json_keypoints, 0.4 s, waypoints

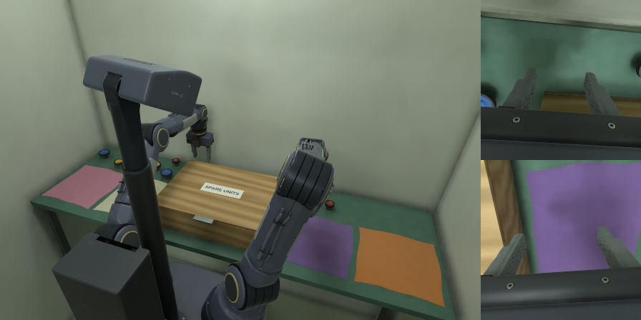R 429 -271 165, 21 0 -98, 0 -100 0, 88. L 666 229 94, 8 0 -100, 1 -100 0, 58. Base. Camera -417 -340 846, 79 28 -54, 33 -94 0
{"right": {"points": [403.2, -271.0, 282.6, 428.6, -217.5, 165.2, 428.5, -325.2, 165.5]}, "left": {"points": [656.0, 228.3, 213.6, 666.4, 190.0, 93.9, 665.8, 267.6, 94.2]}, "base": [0.0, 0.0, 0.000]}

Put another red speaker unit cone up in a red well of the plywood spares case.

{"right": {"points": [287.0, -169.8, 289.7, 324.1, -116.2, 175.5, 324.0, -223.9, 175.7]}, "left": {"points": [661.3, 90.4, 197.9, 672.0, 51.6, 78.4, 671.7, 129.3, 78.4]}}
